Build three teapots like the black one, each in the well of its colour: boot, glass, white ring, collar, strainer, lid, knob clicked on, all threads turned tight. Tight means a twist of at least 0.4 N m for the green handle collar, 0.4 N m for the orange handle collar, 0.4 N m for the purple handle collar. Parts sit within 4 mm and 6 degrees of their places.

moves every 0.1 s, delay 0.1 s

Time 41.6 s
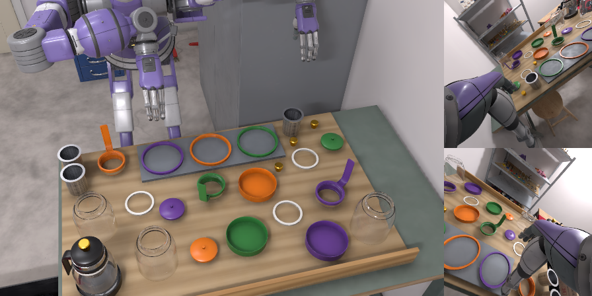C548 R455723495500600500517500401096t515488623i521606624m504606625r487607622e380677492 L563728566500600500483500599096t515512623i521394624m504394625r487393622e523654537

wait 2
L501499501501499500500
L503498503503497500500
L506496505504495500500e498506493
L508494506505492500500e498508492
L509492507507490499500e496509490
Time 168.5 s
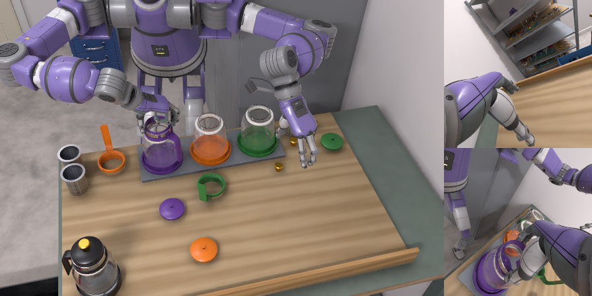C548 R453738487500600500591500542070t515505625i523589625m506590625r490540565e363692497 L544719448500600500445500584096t515510624i524398626m506396625r490460566e567695530

R500503500500519501500r500500497
R499505500500534501500t505557482i498469496m500470493r500500497
R499507501500540500500r500500497
R499509501500542500500r500500497
R499509502500542501500
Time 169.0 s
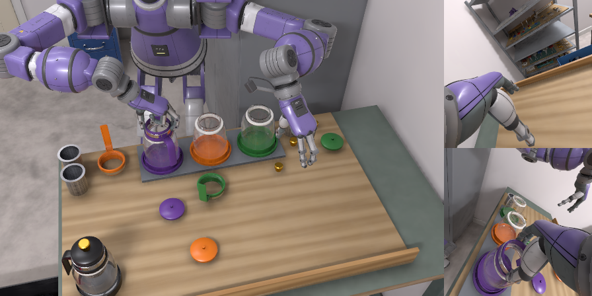C548 R453738487500600500600500493068t513506625i525589625m507590625r490540560e357687500 L544719448500600500445500584096t515510624i524398626m506396625r490460566e567695530

R499509502501543501500r500501497
R499509501501543500500
R499509501500544500500
R499510501500544501500r500501499
R500512501501543501500
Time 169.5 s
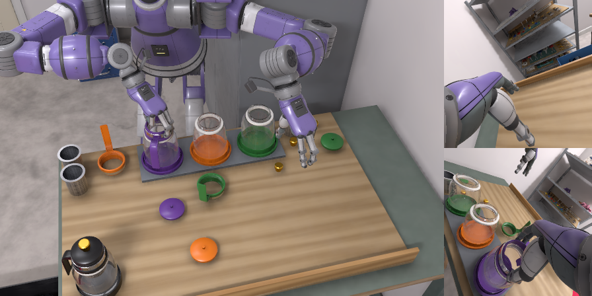C548 R453739488500600499564499423068t512506624i525589625m507590625r490541557e360685499 L544719448501600500445500584096t515510624i524398626m506396625r490460566e567695530

R499513501501543500500e542508482
R499514501501543501500e545508483
R500514501501544501500e550499486
R500514502501543501500e549483491
R499515502501544502500e549471496
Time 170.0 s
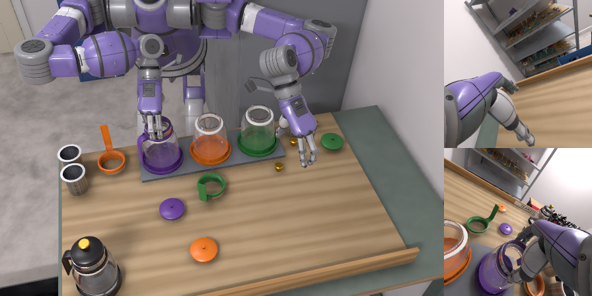C548 R454739488501600499489499401068t510506624i525588625m507590625r490542556e382685490 L544719448501600500445501584096t515510624i524398626m506396625r490460566e567696530

R499514501502542502500e545470501 Le500500500
R499514501501533501500e533479503
R499514502501523501500e524488503
R498514502502516501500t513555483r500501499e517495502
R498514502502512501500e510500500
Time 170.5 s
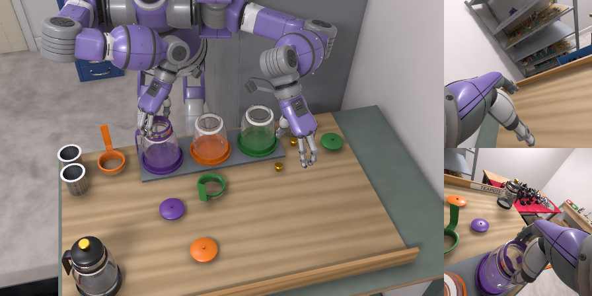C548 R454739487500600498435499424067t503507623i527587625m509591625r490542556e401669491 L544719448501600500445500584096t515510624i524398626m506396625r490460566e567696530

Re506503499
R499513503502503500500
hold
hold
R498507503502495500500t516552486i494473496m497471494
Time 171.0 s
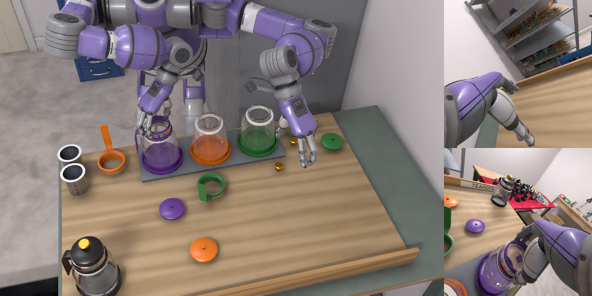C548 R454739487500600498430498429066t501508623i528587625m509591624r490543555e404667492 L544719448500600500445500584096t515510624i524398626m506396625r490460566e567696530

R498502503502489500500t516544491i495478498m497475496
R499501502502492500500t513536495i496482499m497479497
Rt509528498i497486500m499484499r499501499
R500501501t504519499i497490500m499489499
Rt502516499i498491500m500491499
